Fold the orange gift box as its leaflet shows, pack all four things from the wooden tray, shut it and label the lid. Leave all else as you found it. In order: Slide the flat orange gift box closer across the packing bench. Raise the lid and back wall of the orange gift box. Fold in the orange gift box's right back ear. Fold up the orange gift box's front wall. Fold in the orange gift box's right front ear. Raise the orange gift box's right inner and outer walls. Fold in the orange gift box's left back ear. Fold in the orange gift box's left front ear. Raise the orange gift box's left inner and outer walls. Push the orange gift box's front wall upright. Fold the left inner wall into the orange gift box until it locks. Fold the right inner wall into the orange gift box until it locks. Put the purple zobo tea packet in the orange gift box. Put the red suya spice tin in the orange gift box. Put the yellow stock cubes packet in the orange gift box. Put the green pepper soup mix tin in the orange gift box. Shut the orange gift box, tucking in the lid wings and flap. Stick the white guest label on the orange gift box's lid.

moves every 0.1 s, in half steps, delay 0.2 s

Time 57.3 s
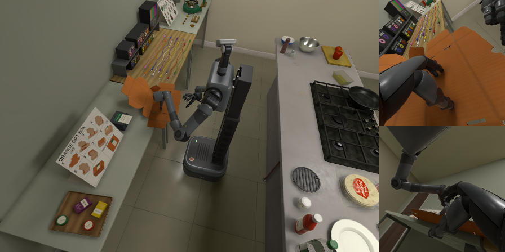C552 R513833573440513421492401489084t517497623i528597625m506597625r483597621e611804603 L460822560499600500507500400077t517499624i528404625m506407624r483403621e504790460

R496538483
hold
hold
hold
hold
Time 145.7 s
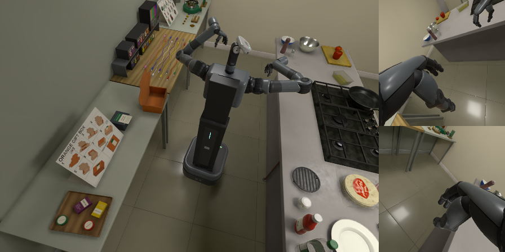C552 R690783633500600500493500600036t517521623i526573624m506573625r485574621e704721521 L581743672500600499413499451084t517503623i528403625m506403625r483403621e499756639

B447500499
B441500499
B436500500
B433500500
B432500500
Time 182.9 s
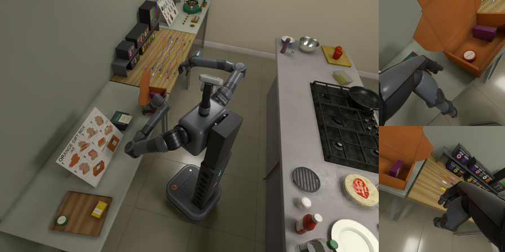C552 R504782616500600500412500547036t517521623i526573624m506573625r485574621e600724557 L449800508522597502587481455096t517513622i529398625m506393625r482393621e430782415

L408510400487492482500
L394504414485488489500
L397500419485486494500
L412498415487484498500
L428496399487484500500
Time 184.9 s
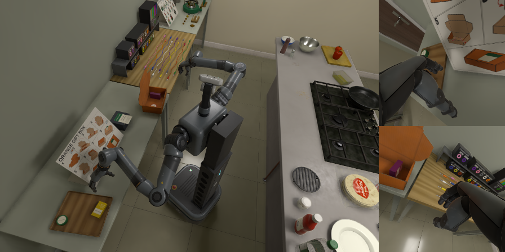C552 R503782616500600500412500547036t517521623i526573624m506573625r485574621e600724557 L389805376518598498578487561096t517513622i529397624m506393625r482393621e476771346

L503512382496438519500
L503512408496450514500
L502508443498468510500e504506502
L501506476500486506500
hold
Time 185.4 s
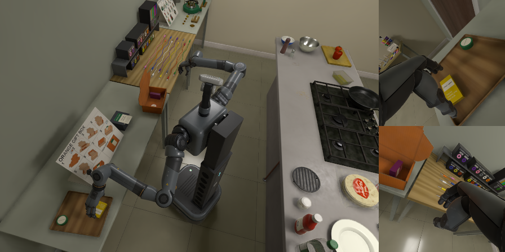C552 R503782616500600500412500547036t517521623i526573624m506573625r485574621e600723557 L389808345502600500534499594096t517513622i529397624m506393625r482393621e484776347

hold
hold
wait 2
L500500503
hold
hold
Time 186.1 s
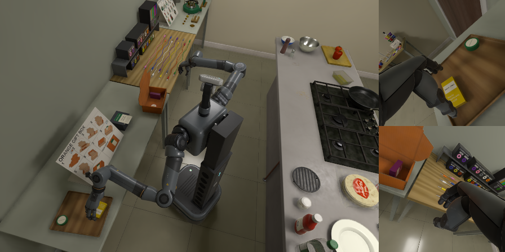C552 R503782616500600500412500547036t517521623i526573624m506573625r485574621e600724557 L389808343500600500532500595096t517513622i529396624m506393625r482393621e484776347

hold
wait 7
L498520501t500499500r500501500
L500540503
L500546503
L498540501
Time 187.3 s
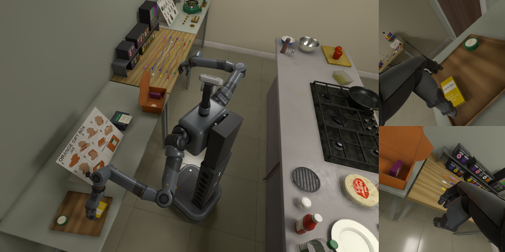C552 R504782616500600500412500547036t517521623i526573624m506573625r485574621e600724557 L388811344500600500532500595096t517512622i529396624m506393625r482393621e484777348

L500536500
L502530499e503500500
L502518499
L500506500
hold
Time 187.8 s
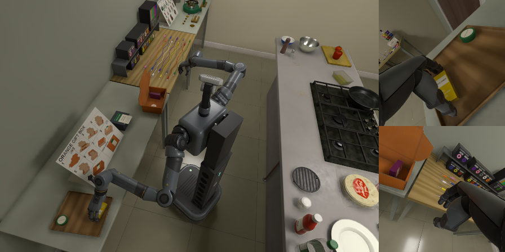C552 R503782616500600500412500547036t517521623i526573624m506573625r485574621e600724557 L388820344500600500532500595096t517512622i529396624m506393625r482394621e485779349

hold
hold
hold
L500498500
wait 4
Lt500490502i500503501m500503500r500503500
Lt500484502i499509501m500509500r501509500
Lt500490501i499511500m500511499r501511500
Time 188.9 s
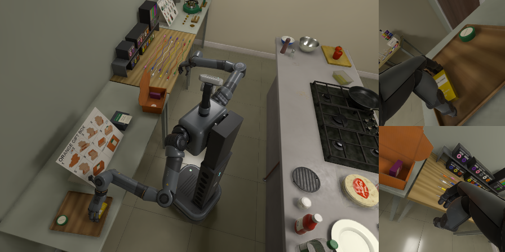C552 R504782616500600500412500547036t517521623i526573624m506573625r485574621e600724557 L388821344500600500532500595096t517512622i529396624m506393625r482394621e485779348

Lt500494500i499510499m500511499r501511500
Lt500497500i500498500m500499500r500504500
Lt500492501i500498501r500499500
Lt500488501i500502501m500498500r500500499
Lt500488501i500505501m500502500r500501500
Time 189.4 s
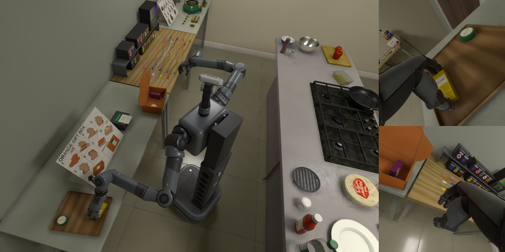C552 R503782616500600500412500547036t517521623i526573624m506573625r485574621e600724557 L388821344500600500532500595081t517501623i528404624m506404624r483406621e485779348

Li500507501m500504500r500503500
Lr500504501
hold
Lt500490500
Lr500502500
hold
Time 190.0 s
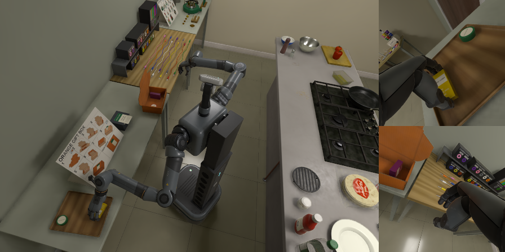C552 R503782616500600500412500547036t517521623i526573624m506573625r485574621e600724557 L388821344500600500532500595078t517498624i528403625m506403624r483405621e485779348

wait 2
L502490499
L500464500
L500438503
L498428513500506500500
L495432528499514498500
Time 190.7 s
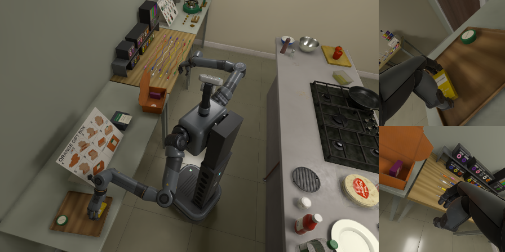C552 R503782616500600500412500547036t517521623i526573624m506573625r485574621e600724557 L388814344500600500532500595078t517498624i528403625m506403624r483404621e485778348

L489444552499524498500e484482493
L482456575500534500500e482482494
L479458599500546500500e476484497
L479454617500554500500e467484499
L482454625500554500500e462484501
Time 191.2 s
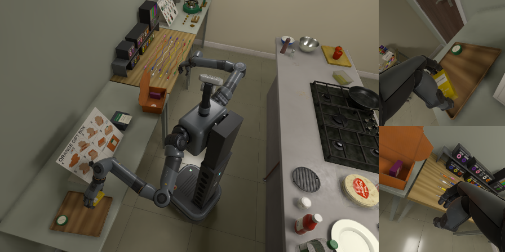C552 R503782616500600500412500547036t517521623i526573624m506573625r485574621e600723557 L385800357500600500551500586078t517498624i528403625m506403624r483404621e481774347

L488456628502552499500e455486506
R500500500 L493458631502550499500e450484509
L499460632500548500500e445480512
L503464631501542502500e440478516
L506464631503538500500e433472523
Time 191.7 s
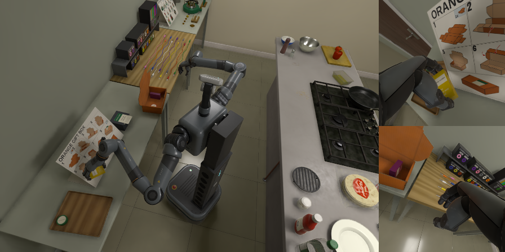C552 R503782616500600500412500547036t517521623i526573624m506573625r485574621e600724557 L382788392500600499586500551078t517498624i528403625m506403624r483404621e470770348

L509466631502534499500e425468529
L512468632502530499500e422456535
L515472632503526500500
L517474632503524500500
L519478625502522499500
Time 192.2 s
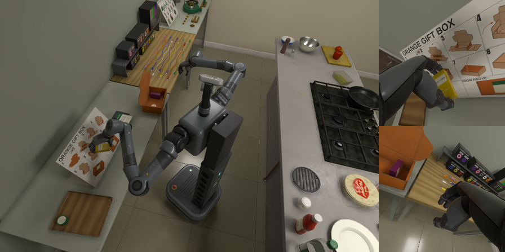C552 R503782616500600500412500547036t517521623i526573624m506573625r485574621e600723557 L385779432500600499598500518078t517498624i528403625m506403624r483404621e447757357

L521482618503520500500t501490501r500503500e434444561
L527488619503522500500e439470570
L535492625503526500500e441506582
L546500629504528499500e445530596
L558512624503530497500
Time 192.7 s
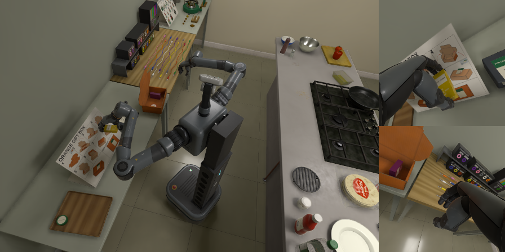C552 R504782616500600500412500547036t517521623i526573624m506573625r485574621e600724557 L391775461500600499600500498078t517498624i528403625m506403624r483405621e432747370

L571520615502534499500
L583528605501536502500
L592536593503534500500
L599542584502532499500
L601544579502528499500e498532575
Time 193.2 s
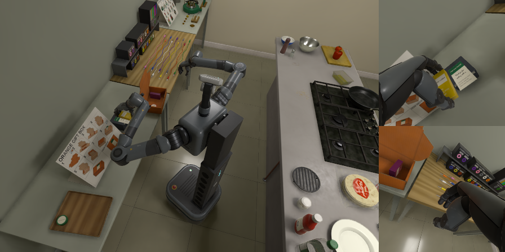C552 R503782616500600500412500547036t517521623i526573624m506573625r485574621e600724557 L410780492500600499595500468078t517498624i528403625m506403624r483405621e421756395

L601544579502524499500e503528581
L595542587502516499500e509528597
L586536595e517526614
L573530608502496499500e529518627
L557522620502486499500e541506633
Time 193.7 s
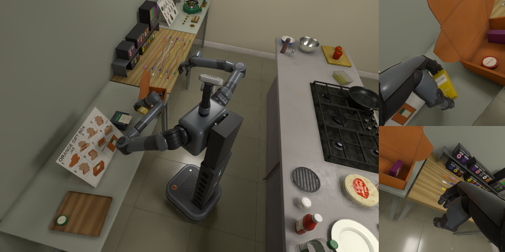C552 R503782616500600500412500547036t517521623i526573624m506573625r485574621e600724557 L440792518500600499586500449078t517498624i528403625m506403624r483405621e423766425

L538514628502476499500e554494635
L519506631500468500500e566480633
L506500628500464500500e572464622
L496496622502464499500e572432612
L491494604503468500500e569422591
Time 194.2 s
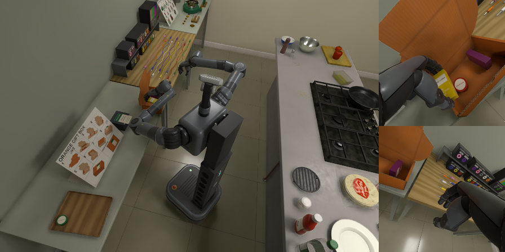C552 R503782616500600500412500547036t517521623i526573624m506573625r485574621e600724557 L449796549500600499594499467078t517498624i528403625m506403624r483405621e434765455

L490492582503474500500e574442571
L492494546504484499500
L494496515
hold
hold
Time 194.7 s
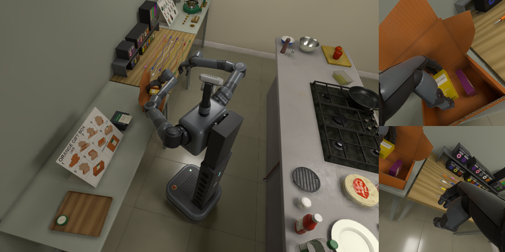C552 R504782616500600500412500547036t517521623i526573624m506573625r485574621e600723557 L448795570500600499599500488078t518498624i528403625m506403624r483405621e453751477

hold
hold
L500524500
L497552500t500490500r500504501
L497572500
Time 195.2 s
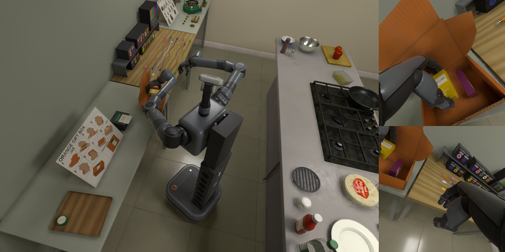C552 R504782616500600500412500547036t517521623i526573624m506573625r485574621e600723557 L448795570500600500599500489078t518498624i528403625m506403624r483405621e453751477

L497580500
L500576500r500502500e513522502
L500562500e507506502
L500546500e507500505
L499530498e504502502
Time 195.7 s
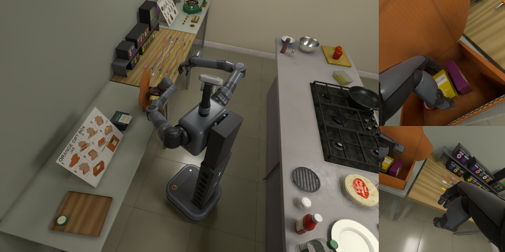C552 R503782616500600500412500547036t517521623i526573624m506573625r485574621e600724557 L447815570500600500599500489078t517498624i528403625m506403624r483405621e456758477

L499514498e501500502
hold
hold
hold
hold
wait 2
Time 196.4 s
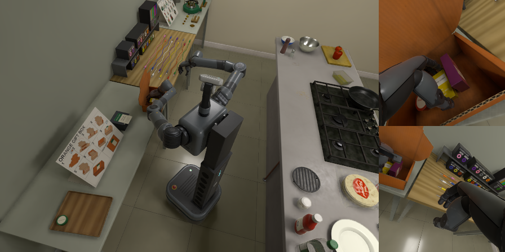C552 R504782616500600500412500547036t517521623i526573624m506573625r485574621e600724557 L447820570500600500599500488078t517498624i528403625m506403624r483405621e457758477

hold
L499500498t500495500i500503500m500501500r500502500
L499502498t500499500i500501500m500501500r500501500e497492503
Lt500501500i500499500m500499500r500499500
Lt500501500i500498500m500498500r500498500
Lt500501500i500498500m500497500r500497500
L500498500t500502500i500498500m500497500r500497500
L500490500t500509500i500496500m500494500r499493500
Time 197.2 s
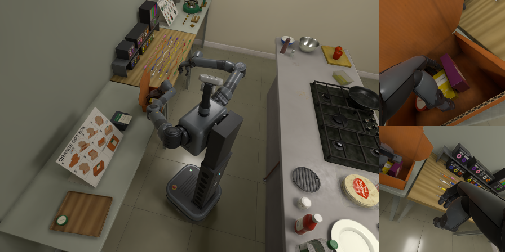C552 R504782616500600500412500547036t517521623i526573624m506573625r485574621e600724557 L447821570500600500599500488083t517500623i528401625m506401624r483403621e457757478

L500476500i500496500m500496500r500495500e491480502
L502456499m500499500
L500436500i500501500
L500420500
L502412496
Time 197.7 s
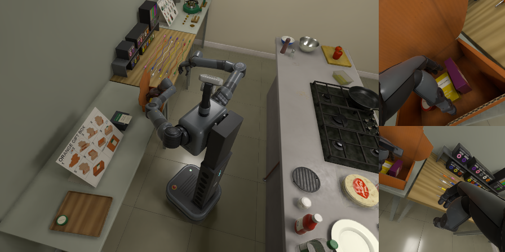C552 R504782616500600500412500547036t517521623i526573624m506573625r485574621e600724557 L447814570500600500599500488096t517509623i529398625m506396624r482397621e455753478

L501424486502500496500e468464487
L502446472504500492500
L506466448507502486500
L509482424512502480500
L507488394517500470500
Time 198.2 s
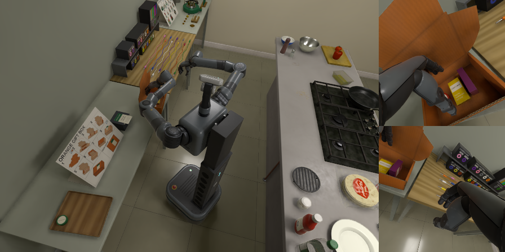C552 R504782616500600499412500547036t517521623i526573624m506573625r485574621e600724557 L448795566504600502599496488094t517509623i528402626m506397624r482397621e447745474

L504490368519500463500e407540362
L492494355516500460500e420540340
L478496351513498460500e442536329
L458500355507496462500e464524324
L441502362503494466500e483506325
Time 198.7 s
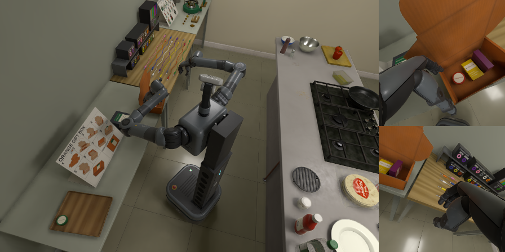C552 R503782616500600500412500547036t517521623i526573624m506573625r485574621e600723557 L449792534534592518594469485094t517509623i528402626m506397624r482397621e423753443

L421504373498492470500e503498346
L408504382492492475500e514486368
L399500389489490481500
L394494393487488485500
L401486392484486487500
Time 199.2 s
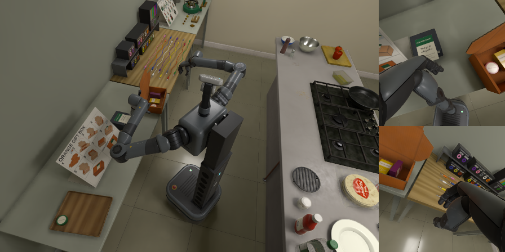C552 R503782616500600500412500547036t517521623i526573624m506573625r485574621e600724557 L430792500556580521583444492094t517509623i528402626m506397624r482397621e420755399

L407480387484486490500
L418476381484486493500
L428474372482484494500
L440474367482484494500
L450476364483484496500
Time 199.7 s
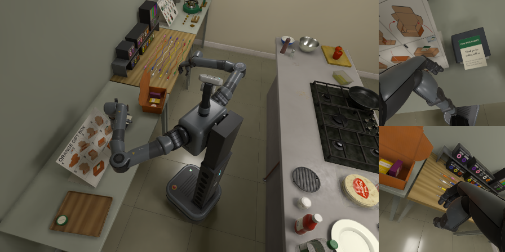C552 R503782616500600500412500547036t517521623i526573624m506573625r485574621e600724557 L405787469561577519576436511094t517509623i528402626m506397624r482397621e426742378

L459482362485484497500
L462486359485486497500
L464494358486486499500
L464500358487486500500e554418499
L461506358487486503500e541444502
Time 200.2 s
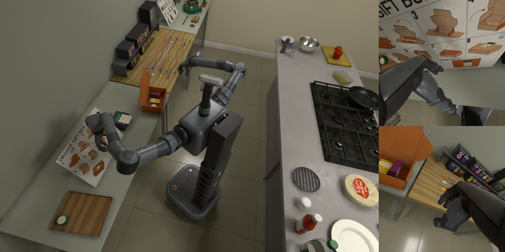C552 R504782616500600500412500547036t517521623i526573624m506573625r485574621e600724557 L392782431562577517571436531094t517509623i528402626m506397624r482397621e441717365

L459512359487486506500e527462504
L455520360485486507500e515478506
L452524363486486509500
L447530366486486514500
L443532370486488517500
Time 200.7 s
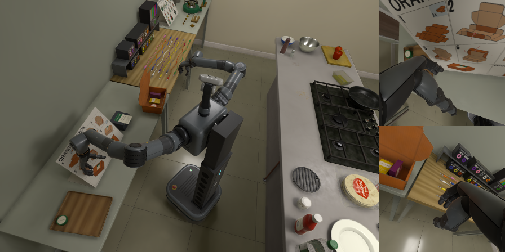C552 R504782616500600500412500547036t517521623i526573624m506573625r485574621e600723557 L380785392556581516568444548094t517509623i528402626m506397624r482397621e451702365

L438536374484488521500
L434540378484488527500
L429542382484490534500
L427544386485492539500
L426546395485492541500
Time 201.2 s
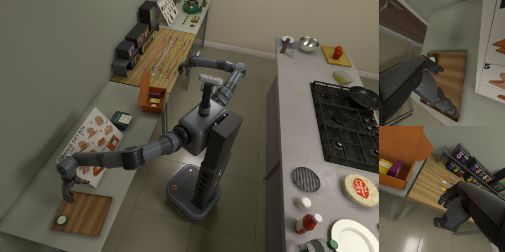C552 R503782616500600500412500547036t517521623i526573624m506573625r485574621e600724557 L363795357538592511570464562094t517509623i528402626m506397624r482397621e448707365

L430544408488492542500
L444538427490496535500
L459530448492496528500
L477518475496498517500
L492508494
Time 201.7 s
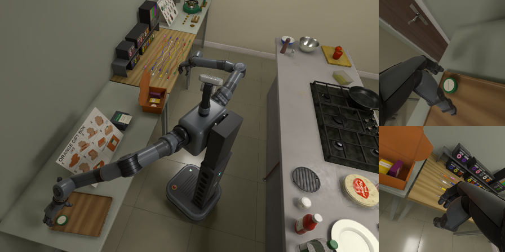C552 R503782616500600500412500547036t517521623i526573624m506573625r485574621e600724557 L345806332506600501573495568094t517509623i528402626m506397624r482397621e443719362

L497502503500500503500
hold
hold
L501502502
hold
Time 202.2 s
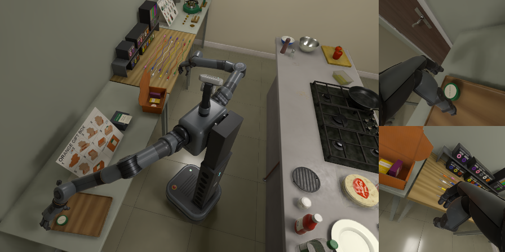C552 R504782616500600500412500547036t517521623i526573624m506573625r485574621e600724557 L342807330500600500573500568094t517509623i528402626m506397624r482397621e443722361

Lt500492501i500501499m500506500r500505500
Lt500487501i499507499m500511500r501511500
Lt500487500m500512500r501512500
Lt500491499i500504498m500511500r501511500
Lt500497500i500505499m500505500r500505500
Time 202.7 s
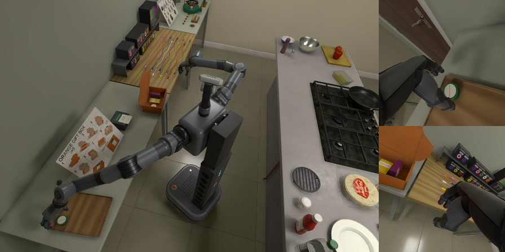C552 R504782616500600500412500547036t517521623i526573624m506573625r485574621e600724557 L343807330500600500573500568076t517499624i528408627m506405624r483405621e443722362

Lt499498500i500503500m500503500r500503500
Lt499498500i500499500m500501500
Lt500493500i500499500
Lt500499500
Lt500496500i500504500m500502500
Lt500503500i500502500m500501500
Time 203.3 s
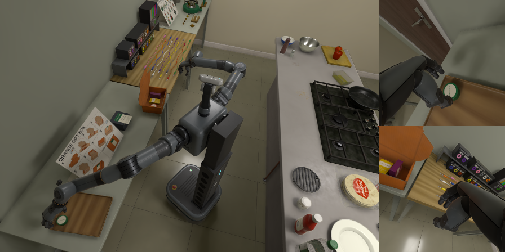C552 R503782616500600500412500547036t517521623i526573624m506573625r485574621e600724557 L342807330500600500573500568061t517490624i527411625m506413625r484413621e443722362

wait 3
L500510500
L503530500
L504544499
L502544499
L500540497
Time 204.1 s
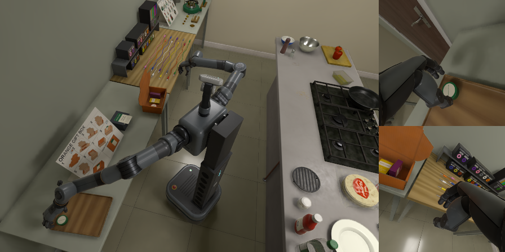C552 R504782616500600500412500547036t517521623i526573624m506573625r485574621e600724557 L343810330500600500573500568062t517492624i527414625m506414625r484413621e442723361

L502534499
L501524502
L500510500
hold
hold
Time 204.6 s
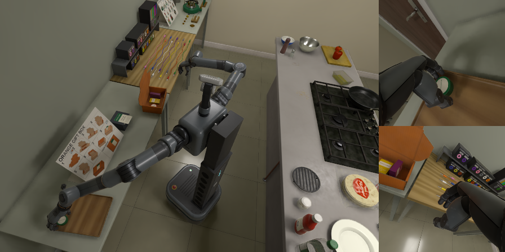C552 R503782616500600500412500547036t517521623i526573624m506573625r485574621e600724557 L343821330500600500573500568062t517492624i527414625m506414625r484413621e441730361

hold
hold
hold
L502500499
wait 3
Lt500495500i500505500m500506500r500505500
Lt500490500i499510500m500511500r501511500
Lt500489500i499511500m500511500r501512500
Lt500496500i500505500m500505500r500505500
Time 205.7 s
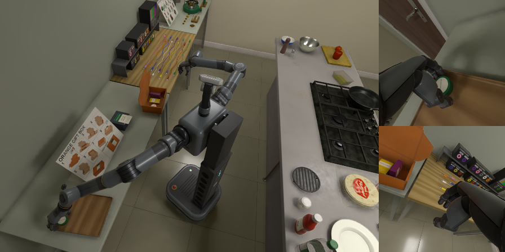C552 R503782616500600500412500547036t517521623i526573624m506573625r485574621e600724557 L343820330500600500573500568060t517491624i527415625m506415625r484414621e441730361

Lt500501500m500501500r500505500
Lt500497499i500502499m500502499
Lt500492499i500504499m500503499
Lt501489499i500505499
L501500502
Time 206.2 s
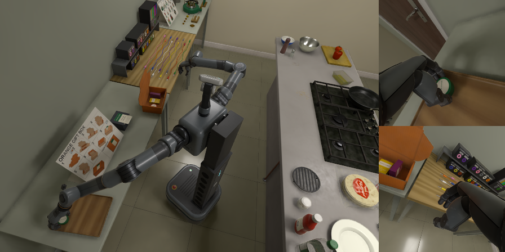C552 R503782616500600500412500547036t517521623i526573624m506573625r485574621e600724557 L343820330500600500573500568048t517487624i526424625m506422625r485427621e441730361

Lt501489499i500506499m500506499r500502500
hold
hold
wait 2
L500484500
L500456500
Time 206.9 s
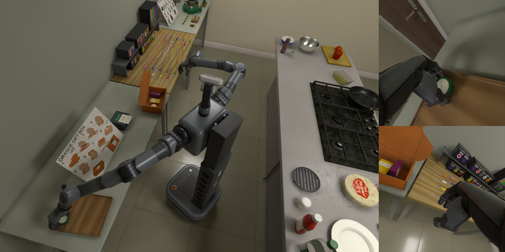C552 R503782616500600500412500547036t517521623i526573624m506573625r485574621e600724557 L343820330500600500573500568046t517486624i526425624m506422625r485430621e441730361

L504436505
L510436512500502500500
L521450524500506500500
L534472537500508500500
L551490554499512498500
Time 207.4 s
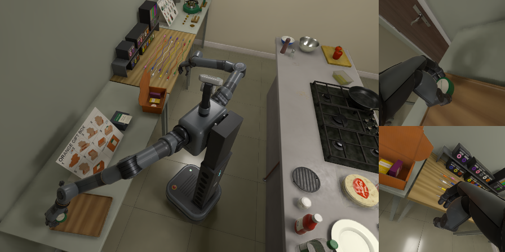C552 R503782616500600500412500547036t517521623i526573624m506573625r485574621e600724557 L344809331500600500573500568046t517486624i526425624m506422625r485430621e443720361

L569502575499516498500
L583506592502516499500
L589508603502516499500
L586506608502514499500
L579504612502510499500
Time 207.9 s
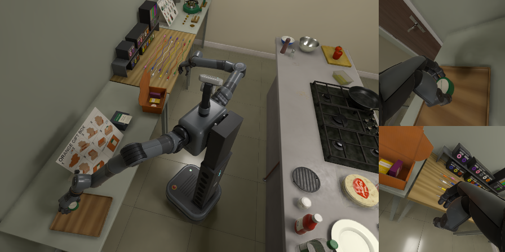C552 R503782616500600500412500547036t517521623i526573624m506573625r485574621e600724557 L359806347500600499581501559046t517486624i526425624m506422625r485430621e450701367

L571502615
L564500622
L556498625502500499500
L549498629502498499500
L542500630502496499500
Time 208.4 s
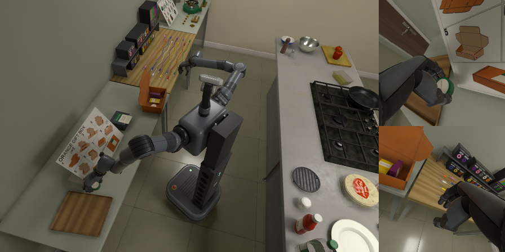C552 R503782616500600500412500547036t517521623i526573624m506573625r485574621e600724557 L380806378500600499585501553046t517486624i526425624m506422625r485430621e459691370

L535500631502496499500
L530500632
L527500634499502498500
L526500633500508500500
L526500630500514500500
